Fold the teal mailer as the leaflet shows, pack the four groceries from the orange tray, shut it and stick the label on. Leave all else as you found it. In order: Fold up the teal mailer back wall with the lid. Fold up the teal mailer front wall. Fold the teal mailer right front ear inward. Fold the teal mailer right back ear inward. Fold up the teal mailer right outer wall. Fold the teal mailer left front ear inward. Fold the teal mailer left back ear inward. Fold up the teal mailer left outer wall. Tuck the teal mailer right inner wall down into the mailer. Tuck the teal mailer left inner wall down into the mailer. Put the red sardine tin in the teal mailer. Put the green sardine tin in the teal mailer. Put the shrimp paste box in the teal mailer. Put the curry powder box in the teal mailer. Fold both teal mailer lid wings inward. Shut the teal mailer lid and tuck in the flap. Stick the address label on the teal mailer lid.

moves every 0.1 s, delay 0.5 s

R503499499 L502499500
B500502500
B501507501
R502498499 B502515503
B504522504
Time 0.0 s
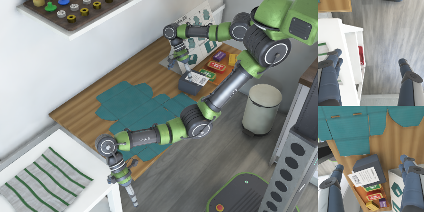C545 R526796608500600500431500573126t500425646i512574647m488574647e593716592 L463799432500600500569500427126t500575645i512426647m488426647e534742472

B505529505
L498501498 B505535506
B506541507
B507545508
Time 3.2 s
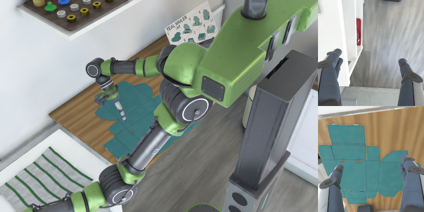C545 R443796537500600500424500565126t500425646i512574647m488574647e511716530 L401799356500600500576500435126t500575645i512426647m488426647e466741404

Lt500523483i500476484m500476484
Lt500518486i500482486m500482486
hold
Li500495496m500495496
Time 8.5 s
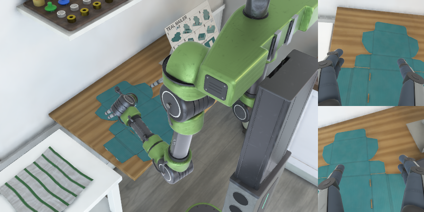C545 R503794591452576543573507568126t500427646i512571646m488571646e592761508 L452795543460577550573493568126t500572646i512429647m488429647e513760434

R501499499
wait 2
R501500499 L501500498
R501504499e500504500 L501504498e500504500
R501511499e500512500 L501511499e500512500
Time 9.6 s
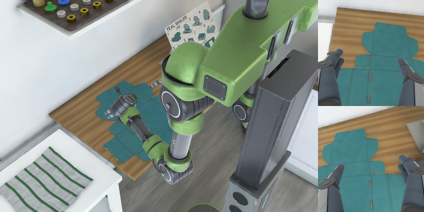C545 R503794591452576543573507568126t500427646i512571646m488571646e592761508 L451795543460577551573493568126t500572646i512429647m488429647e513760434

R501525499e500526500 L501524499e500526501
R501525499e500526500 L501525499e500526501
R501522499e500526501 L501522499e499526501
R501515499e499523501 L500515500e499522501
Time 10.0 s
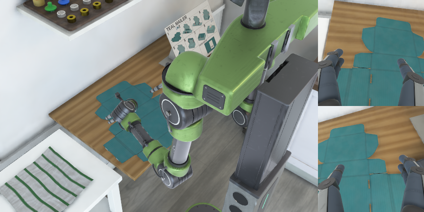C545 R503804591452576543573507568126t500427646i512571646m488571646e592768508 L451805543460577550573493568126t500572646i512429647m488429647e513768434

L500507500
hold
L501500499
R500500499
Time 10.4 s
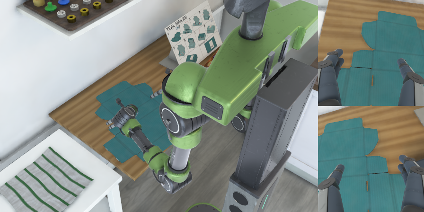C545 R503813591452576543573507568126t500427646i512571646m488571646e592777508 L451813543460577550573493568126t500572646i512429647m488429647e513777434

hold
hold
R499507499t500498500i500503500m500503500 L500507499t500503500i500497500m500497500
R497515498 L500514499
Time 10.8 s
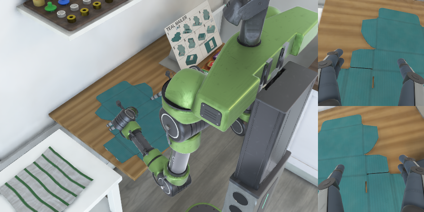C545 R503815591452576543573507568126t500427646i512571646m488571646e592783508 L451816543460577551573493568126t500572646i512429647m488429647e513782434

R495521497t500498500 L500520499i500498500m500498500
R495523497 L501521500500499501500
R497521497 L502520500
R499518497 L502517499
R500512496 L503512499500500500500
R500507495 L504507499
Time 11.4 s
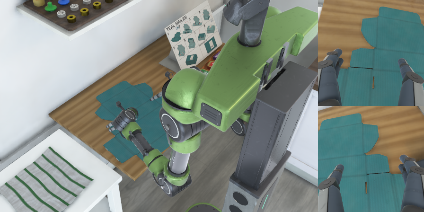C545 R502818591452576543573507568126t500426645i512574646m488574646e592783508 L451818543460577550573493568126t500575645i512426646m488426646e513782434

R500503493 L507503499
R501501489 L509502496
R502501481499498500500 L512501484500498500500
R504501472499496500500m500498501 L515501470500496499500m500503501
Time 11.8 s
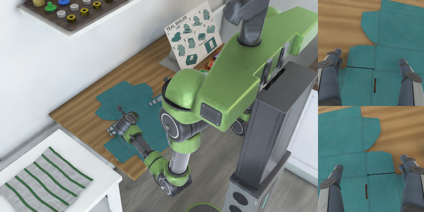C545 R501825590452576543573507568126t500425645i512574646m488574646e592783508 L452825543459576550572494569126t500575646i512426647m488426647e513782434

R505500466499495500500 L517501459501494499500
R505500462499494501500m500496502 L517501454501493499500
R505500462499494501500m500495502 L517501452501493499500
R504500464499494501500m500494502 L515501454500493499500
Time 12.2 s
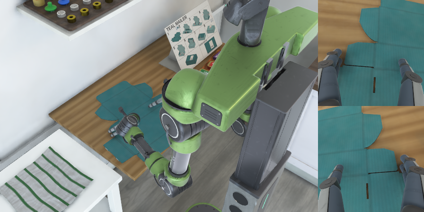C545 R501827588452576544573506569126t500425645i512574646m488576646e593783507 L453827543459576550573494569126t500575646i512426647m488424646e514782433

R503500475 L510501467
R501501486m500494503
R500501495499499500500m500494503 L502501494
hold
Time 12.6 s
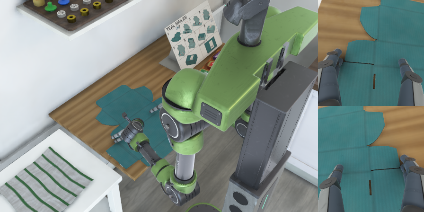C545 R502827578450577541569506572126t500425645i512574646m488577645e598782502 L458827532456576548569494572126t500575646i512426647m488426646e521783423

hold
Rm500493502 L501501499
R500498500t500492496i500508496m500502498 L500498499t500508495i500492495m500492495
R499493503t500492495m500503497 L497494499t500517489i500484489m500481488
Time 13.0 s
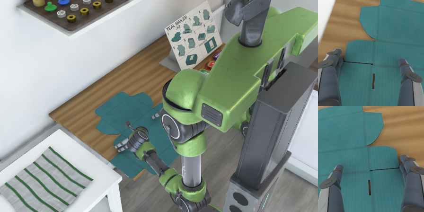C545 R503827569448576538565506576126t500425645i512574646m488576646e602781498 L462827520454576545565494576126t500575646i512426647m488426646e529781414

R499484504m500504496 L496485499t500524483i500475484m500470480
R499474505500500501500i500503498m500505497 L496474500t500521485i500478486m500476484
R501474496501500500500m500504498 L492470500502503504500m500487491
R502483481501501497500m500503499 L483473500505511511500
R504493468502502495500 L475480500508517517500i500498498
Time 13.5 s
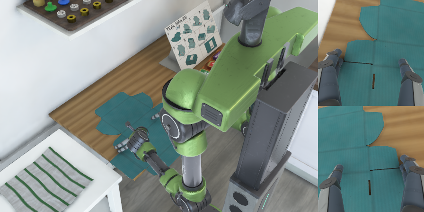C545 R503827568448577538565506576126t500424645i512575646m488576646e602781498 L462827520454577545565494576126t500576645i512425646m488425646e529781413

R505499462502503495500 L471484500510521521500
R506501461503502495500 L471485501511521523500
R507502461502502496500 L471485501511521523500
R508502461502501496500 L471486500512521523500
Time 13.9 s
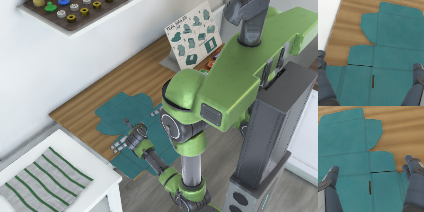C545 R502820570448577538565507576126t500417641i512582642m488580642e602781499 L460820520454576546565494576126t500600629i512400630m488399629e529781414

R509502461502501497500 L472486500513520523500
R510502462502500497500 L473486499513520523500
R511502462502500498500 L474486498514519523500
R511502462502499498500 L474487497514519523500
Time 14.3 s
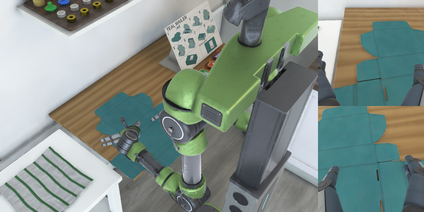C545 R504819558454579541567501574126t500417641i512582642m488581642e610779496 L451814521451560563580503559126t500602628i512398629m488398629e529782418

R512502462 L475487497515519523500
R513502462501498500500 L475486496515519523500
R514502463500497500500 L476485496515519523500
R515502463500496501500 L476484495516518523500
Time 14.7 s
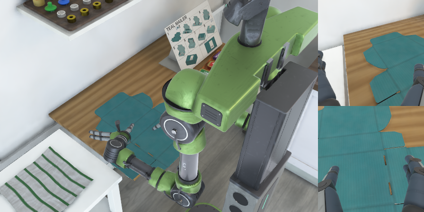C545 R507820545458580543568496573126t500417641i512582642m488581642e620776497 L441808521456536582590519540126t500602628i512398629m488398629e524782424

R516502464500496501500 L477483495516518523500
R517502464500496501500 L477483494516518522500
R517502464499495502500 L478482494516518522500
R515502471 L483485495514515518500
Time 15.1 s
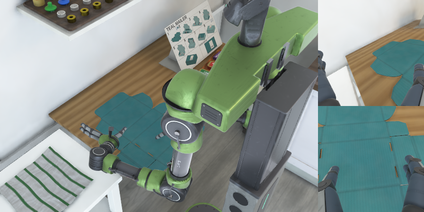C545 R511821532459579545567493574126t500417641i512582642m488581642e630773503 L432804521470511595589538524126t500602628i512398629m488398629e513783430

R509501482499497501500 L490490497509509512500
R505500492 L497495498
hold
hold
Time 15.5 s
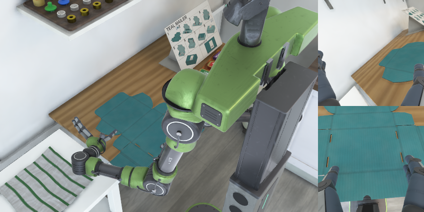C545 R516821520456579543564493577126t500417641i512582642m488581642e637770514 L425798519491487599581557515126t500602628i512398629m488398629e496780435

hold
hold
hold
R500500500 L501500500
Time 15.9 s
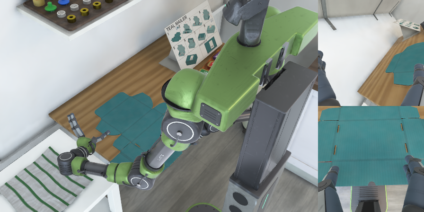C545 R519822513454579541561495579126t500417641i512582642m488581642e640768523 L420794518507475596572568513126t500602628i512398629m488398629e484776438

L501500500
hold
hold
hold
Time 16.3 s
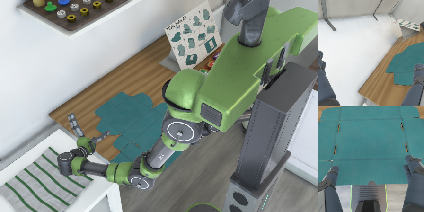C545 R519822513454579540561495579126t500417641i512582642m488581642e640768523 L420794518507475596572568513126t500602628i512398629m488398629e484776438

R502504499t500498499i500502499m500502499 L500507502
R503508498 L499514503
R504511497m500502499 L499520504
R504512496i500501499 L498521504
R504513497 L498522504
R503514497 L498522504
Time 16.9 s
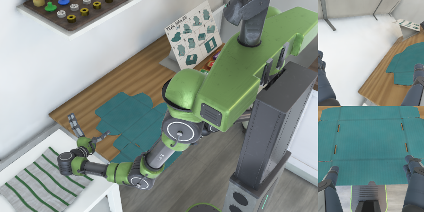C545 R519822513454579540561495579126t500417641i512582642m488581642e640768523 L420794518507475596572568513126t500602628i512398629m488398629e484776438

R502514498 L498522505
R502514498 L498521504
R501514500 L499520504
R501513500 L502518503
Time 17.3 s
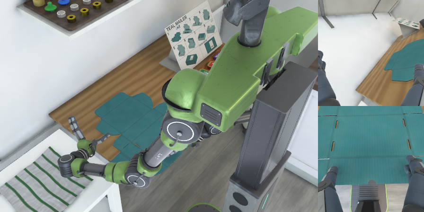C545 R520826512454579541561495579126t500415640i512584641m488583641e639767524 L420801519507474596572568513126t500602628i512398629m488398629e481774439

R501510500 L505512505
L509505508
L515501516
R501501500 L522499524
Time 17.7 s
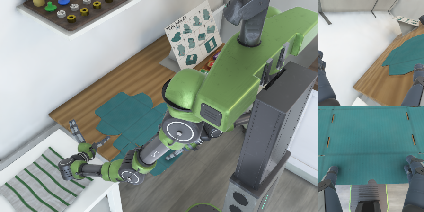C545 R521830511454579540561495579126t500415640i512584641m488584641e639768525 L419808521507474596572568513126t500602628i512398629m488398629e476772441

L527499530
L530499533
L529499532
R501499500 L526499528
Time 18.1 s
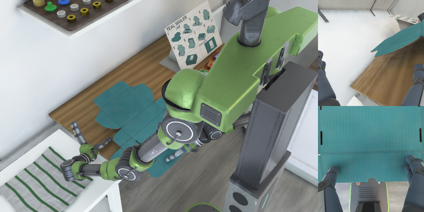C545 R520833512453579540561496579126t500415639i512584641m488584641e638768525 L420812523507474596572568513126t500602628i512398629m488398629e473770443

R502492499m500501499 L518500519
R501483500501500500500t500501500
R493476506503500503500
R483474514506499506500
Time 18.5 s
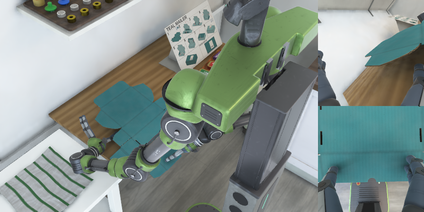C545 R520833512453579540561496579126t500415639i512584641m488584641e638768525 L429812534507475596572568512126t500602628i512398629m488398629e480773445

R471480524508496510500m500500501 L501499499t500502499
R462487532510492513500t500499500m500499501
R459498535512493515500 Lt500502498
R461505534513496516500
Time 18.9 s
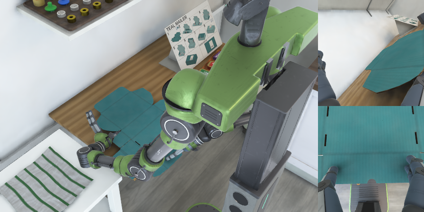C545 R521830512453579540561495579126t500415639i512584641m488584640e639768525 L434812540507475596572568513126t500602628i512398629m488398629e484774446

R473512525511499514500
R485516516508500510500 Lt500502498
R494519507 L501497499501500499500t500502498
R499519502 L501495498
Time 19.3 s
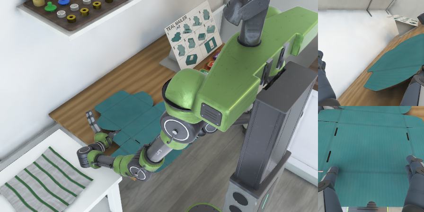C545 R510824520443569544557495582126t500415639i512584641m488585641e638769516 L434812540507475596572568513126t500602628i512398629m488398629e484774446

R500515500 L501495498
Rt500502501
R501511500
hold
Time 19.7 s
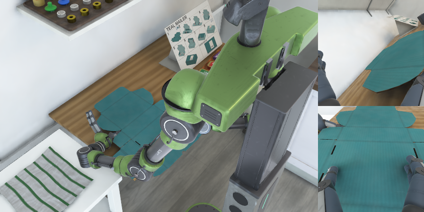C545 R501828528432554550556494582126t500414639i512584641m488584641e632773508 L434812540507475596572568513126t500603627i512398629m488398629e484774446

Rm500498501
Rm500497501
Rt500502501 L501495499501501498500
Rm500497502 L503488496504502497500
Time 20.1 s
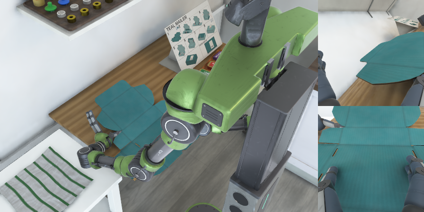C545 R500829529431552550556495582126t500414639i512584641m488585640e630773508 L435811539507473596572568514126t500603626i512398629m488398629e485774446

Rm500496502 L506481492505503496500
Rt500503501i500498501m500498501 L510476488506503495500
Rt500506503i500495502m500495502 L514475485504502495500
Rt500510505i500492504m500492504 L518476482503502497500
Rt500516507i500489505m500488506 L521480481501503498500t500501499
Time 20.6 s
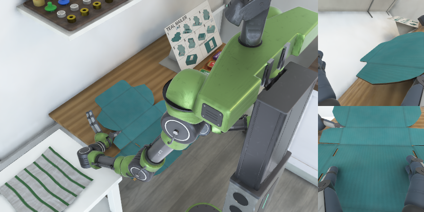C545 R500829528431552550556495583126t500414639i512584641m488586639e630773508 L435811539507473596572568514126t500603626i512398629m488398629e485775446

Rt500520508i500488505m500484507 L524484480
Rt500518508m500485507 L525490479500503499500
Rt500513506i500499500m500486507 L525495480500503499500
Rt500508504i500505498m500489506 L525500480499503499500
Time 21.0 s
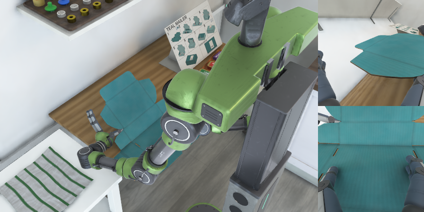C545 R500829528431552550556495583126t500415639i512582641m488586639e630773508 L438804536509466594575564516126t500603626i512398629m488398629e489777443

Rt500505503i500508497m500492505 L524503481
Rt500503502i500508497m500493504 L523506482498501500500
Rt500502501i500507497m500495502 L521507485497501501500
Rt500502501m500496502 L518508488496501502500
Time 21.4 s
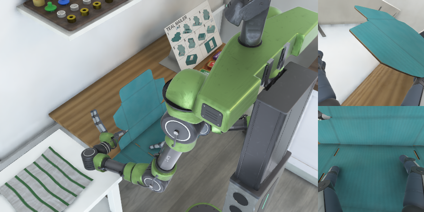C545 R500829528430552549555496583126t500418640i512570647m488587639e630773508 L445798529511465593576563515126t500603627i512398629m488398629e499780437

Rt500502501i500504498m500497501 L515509491t500502498
Rt500501501 L511508493497500501500
Rt500502501
Rt500504502i500499500m500496502
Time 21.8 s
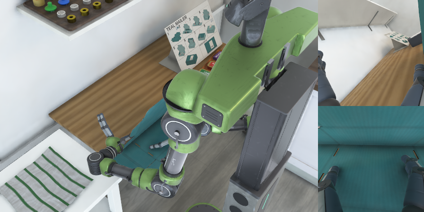C545 R500829528431552550556495583126t500416640i512576644m488585640e630773508 L453798523513466593576563513126t500603627i512398629m488398629e507782433

Ri500499500m500497502 Lt500504496
Rt500505503i500499501m500496503 L501502500
Rt500508504i500497502m500493504 Lt500505495
Rt500509504i500496502m500492504 Lt500499501i500504503m500504503
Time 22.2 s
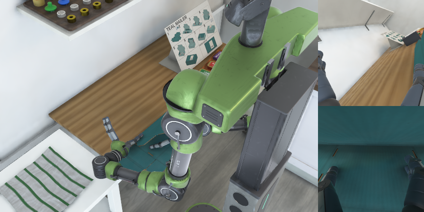C545 R500829528431552551556495582126t500415640i512581642m488585640e630773508 L459800519514469594575565511126t500602627i512398629m488398629e513783430

Rt500507503i500498501m500494503 L495498504501501498500t500489508i500513508m500513508
Rt500501501i500504498m500497501 L487493509502501497500t500488509i500513509m500513509
Rt500498499i500508496m500500499 L476490517503500497500t500490507i500512508m500512508
Rt500497498i500507496m500501499 L469491524503499497500t500491505i500510506m500510506
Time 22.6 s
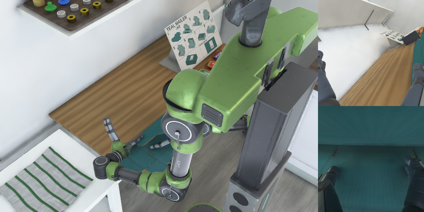C545 R500829528431552550556495582126t500415640i512581642m488585640e630773508 L459801519513470594574566511126t500600629i512398629m488398629e514783430

Rt500497498 L465496528t500486509i500514509m500514509
L464501529501497499500t500496502i500503501m500503501
Rt500497499 L465509528t500489505i500509504m500509504
R501509500m500502500 L466516524499495500500t500475508i500520507m500520507
